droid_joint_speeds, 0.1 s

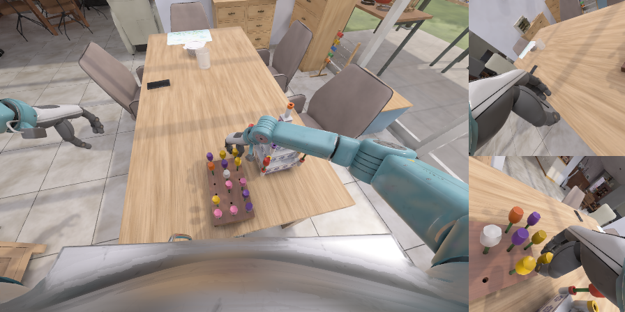R joints 58 24 -80 86 51 -46 11, 485 -18 116, 0 0 -100, 61 80 -1, 22, tips 16 28 125, 21 65 126, 4 65 126. L joints 52 93 -52 123 70 -52 32, 419 401 319, 0 0 -100, -99 10 0, 41, tips 15 -19 124, 21 -75 126, 4 -75 125. Torso joints 389. Base. Head -2 57. Camera 112 -2 672, 54 -2 -84, -4 -100 0

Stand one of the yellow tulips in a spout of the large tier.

[0.00, 0.00, 0.00, 0.00, 0.00, 0.00, 0.00, 0.94, -0.003, 0.043, -0.011, -0.001, -0.021, -0.004, 0.006, -0.029, -0.011, 0.00, 0.00, 0.00, 0.00, 0.00, 0.00, 0.00, 0.56, 0.000, 0.000, 0.000, 0.000, 0.000, 0.000, 0.000, 0.000, 0.000, 0.000, 0.000, 0.000, 0.00, 0.00, 0.00]
